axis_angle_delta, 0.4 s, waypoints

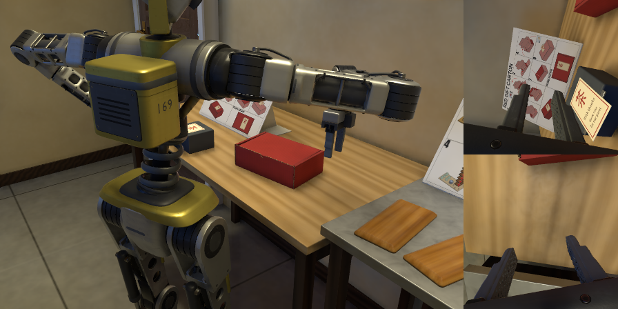R 395 -293 958, -11 1 -99, 99 -6 -11, 63. L 378 292 994, 91 -40 -13, -12 6 -99, 28. Base. Camera -692 -654 1461, 76 49 -42, 54 -84 -1

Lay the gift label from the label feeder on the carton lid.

right position: 0.0 0.0 0.0
left position: -0.2 6.9 -4.1; rotation: 0.45 0.86 -0.25 0.3
base: 0.0 0.0 0.0
